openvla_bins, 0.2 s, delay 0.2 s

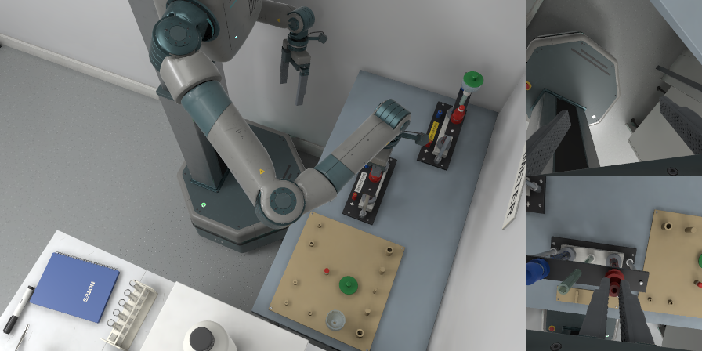R 318 -18 1441, 7 45 89, -41 83 -39, 14. L 96 -293 1788, -8 74 67, 36 65 -67, 128. Base. Camera 2309, -6 -45 -89

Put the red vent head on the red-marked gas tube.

128 128 128 128 128 128 54 128 128 128 128 128 128 255 128 128 128
